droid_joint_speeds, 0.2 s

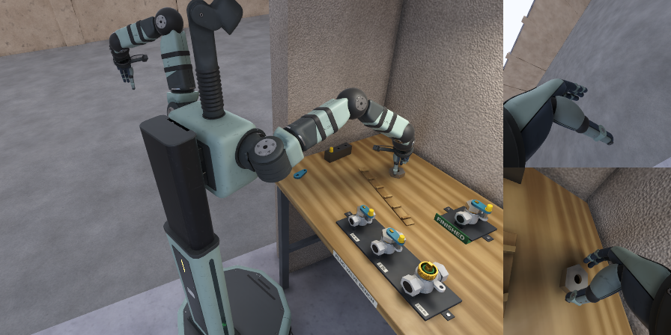R joints 111 8 -27 67 -36 -5 -10, 646 -324 33, 1 -2 -100, 96 27 0, 62, tips 12 2 105, 20 76 106, 5 76 105, -8 34 55. L joints 167 10 -115 111 -43 -23 -7, 74 630 319, 0 3 -100, -31 -95 -2, 81, tips 13 10 103, 18 -89 104, 3 -89 105, -11 -90 102. Torso joints 718. Base. Camera -436 -739 810, 52 63 -58, 74 -67 -7

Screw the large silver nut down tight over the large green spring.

[-0.13, 0.02, 0.04, -0.07, 0.04, 0.07, -0.01, 0.23, 0.000, 0.000, 0.000, 0.000, 0.000, 0.000, 0.000, 0.000, 0.000, 0.000, 0.000, 0.000, 0.00, 0.01, 0.00, 0.00, 0.00, 0.00, 0.00, 0.00, 0.000, 0.000, 0.000, 0.000, 0.000, 0.000, 0.000, 0.000, 0.000, 0.000, 0.000, 0.000, 0.000, 0.000, 0.000, 0.00]
